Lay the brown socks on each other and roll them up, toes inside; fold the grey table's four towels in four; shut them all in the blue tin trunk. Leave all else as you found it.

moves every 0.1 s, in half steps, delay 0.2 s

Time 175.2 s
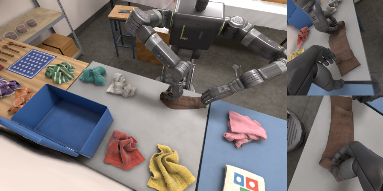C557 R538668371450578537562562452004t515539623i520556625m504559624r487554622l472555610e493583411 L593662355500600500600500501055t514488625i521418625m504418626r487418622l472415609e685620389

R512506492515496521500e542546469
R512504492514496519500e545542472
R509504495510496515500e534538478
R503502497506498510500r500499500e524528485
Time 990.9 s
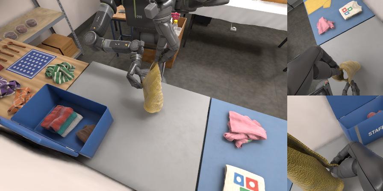C557 R495637360554544428420500440000t514537625i518551626m504551626r488547622l473549609e418627441 L512586352464593494411467531000t513460626i517446626m503449627r487453622l472451609e569550409

hold
R500496503
hold
hold
R500498503
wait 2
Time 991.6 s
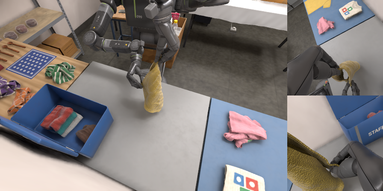C557 R495637360554544428420500440000t514537625i518551626m504551626r488547622l473549609e418627441 L512587352464593494411467531000t513460626i517446626m503449627r487453622l472451609e569550409

hold
hold
hold
hold
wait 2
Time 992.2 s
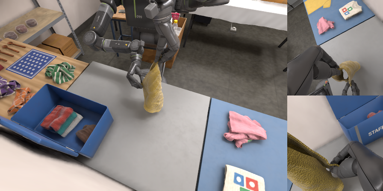C557 R495637360554544428420500440000t514537625i518551626m504551626r488547622l473549609e418627441 L512587352464593494411467531000t513460626i517446626m503449627r487453622l472451609e569550409

R497492505500498503500 L500494506499504498500
R492486509502498506500 L501492507499508498500
R489476515503496510500 L503488510495516497500
R486468520506492513500 L508486512493522495500
R483462523506490516500 L510484515492526494500
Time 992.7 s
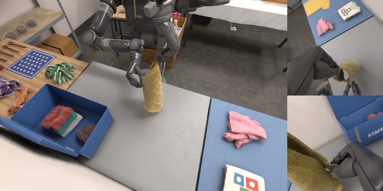C557 R493635362553547430421498439000t514537625i518551626m504551626r488547622l473549609e417625440 L513586353465593495412469537000t513460626i517446626m503449627r487453622l472451609e570549409

R480460523507490518500e470458496 L510482515492528494500
R481458524507490518500e472454495 L509484516492530494500
R481460524509490519500 L509484516492530494500
R481462524510490518500 L507486518492530494500
